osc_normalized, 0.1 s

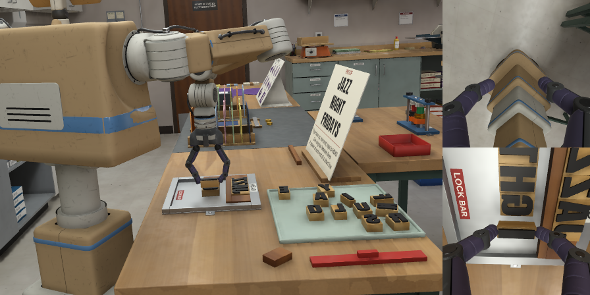R 256 -243 62, 0 -1 -100, 38 -92 0, 46, tips 0 -31 146, 0 31 146. L 299 300 117, 0 1 -100, 71 -70 0, 56, tips 0 37 146, 0 -36 147. Base. Camera -868 -795 467, 88 40 -25, 40 -92 -6

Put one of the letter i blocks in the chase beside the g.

[0.000, 0.000, 0.000, 0.000, 0.000, 0.000, 0.51, 0.000, 0.000, 0.000, 0.000, 0.000, 0.000, -0.001, -0.002, 0.001, 0.000, 0.000, 0.000, 0.11, 0.000, 0.000, 0.000, 0.000, 0.000, 0.000, 0.000, 0.000, 0.000]
